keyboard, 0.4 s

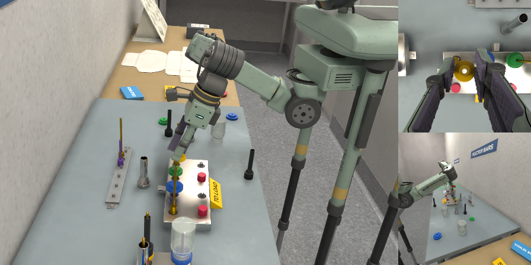R -12 517 869, -35 94 0, -1 0 100, 26. Base. Camera 715, 3 47 88, 100 -7 0

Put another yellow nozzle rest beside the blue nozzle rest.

> a5 f4 s19 x26
